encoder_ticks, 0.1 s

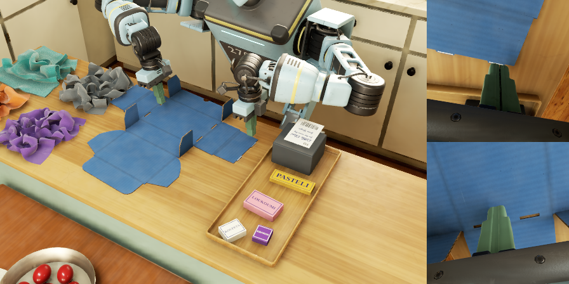R joints 140 37 -101 110 107 -77 -19, 472 -114 48, -1 16 -99, 100 0 -1, 0. L joints 130 48 -88 120 98 -99 -18, 437 213 50, -1 8 -100, -100 0 1, 0. Torso joints 337. Base. Camera 1413 816 987, -60 -46 -65, -60 80 -1
3638,2469,901,3299,3268,1176,1827,0,3532,2593,1052,3412,3166,918,1848,0,337,0,0,2048

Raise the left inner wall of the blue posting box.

3593,2406,911,3233,3247,1218,1823,0,3512,2604,1029,3360,3113,907,1779,5,337,0,0,2048
